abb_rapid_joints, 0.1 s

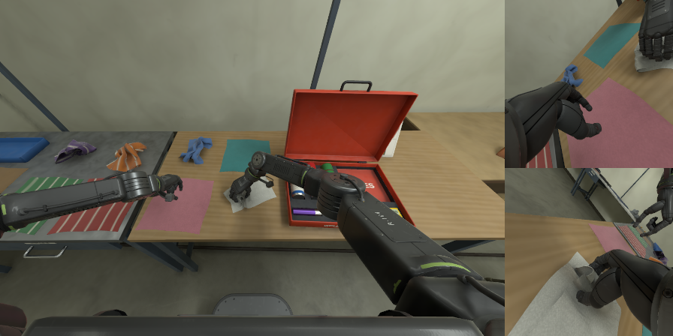R joints 63 5 -89 46 111 -62 -86, 510 47 13, -1 1 -100, -40 92 1, 31, tips 13 20 104, 18 64 105, 3 63 105, -11 59 102, -23 61 92. L joints 82 71 -112 117 37 -42 63, 476 281 102, 0 0 -100, -99 16 0, 15, tips 13 -20 105, 12 -59 106, 5 -37 62, -8 -34 56, -18 -33 50. Torso joints 775. Base. Head 0 49. Camera 131 2 642, 66 0 -75, 0 -100 0
T_ROB_R: MoveAbsJ [63.0,5.0,-89.2,45.9,111.4,-62.5,-86.3], vmax, fine, tool0;
T_ROB_R: g_MoveTo 30.6;
T_ROB_R: Set_thumb [13.1,20.5,103.7];
T_ROB_R: Set_index [17.7,63.9,104.9];
T_ROB_R: Set_middle [3.3,63.3,104.7];
T_ROB_R: Set_ring [-10.7,58.9,102.3];
T_ROB_R: Set_little [-23.0,60.7,91.5];
T_ROB_L: MoveAbsJ [82.5,71.2,-111.9,117.5,37.3,-42.0,63.2], vmax, fine, tool0;
T_ROB_L: g_MoveTo 15.3;
T_ROB_L: Set_thumb [12.5,-20.0,104.6];
T_ROB_L: Set_index [12.4,-58.9,105.5];
T_ROB_L: Set_middle [5.0,-36.9,62.0];
T_ROB_L: Set_ring [-8.3,-33.8,55.5];
T_ROB_L: Set_little [-18.2,-33.0,50.2];
Set_torso [774.6];
Set_base [0.0,0.0,0.0];
Set_head [0.1,48.8];

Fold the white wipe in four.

T_ROB_R: MoveAbsJ [64.0,6.0,-90.2,48.1,112.3,-62.1,-85.1], vmax, fine, tool0;
T_ROB_R: g_MoveTo 38.9;
T_ROB_R: Set_thumb [13.1,13.3,104.3];
T_ROB_R: Set_index [17.7,64.9,105.8];
T_ROB_R: Set_middle [3.3,64.9,105.7];
T_ROB_R: Set_ring [-10.7,65.6,102.3];
T_ROB_R: Set_little [-23.0,66.8,91.5];
T_ROB_L: MoveAbsJ [82.6,71.4,-111.9,117.7,37.4,-42.1,63.1], vmax, fine, tool0;
T_ROB_L: Set_thumb [12.7,-20.1,104.6];
T_ROB_L: Set_index [12.2,-58.7,105.5];
T_ROB_L: Set_middle [4.9,-37.5,61.8];
T_ROB_L: Set_ring [-8.4,-33.9,56.0];
T_ROB_L: Set_little [-18.0,-33.3,49.4];
Set_base [0.0,-0.1,0.0];
Set_head [0.2,48.7];
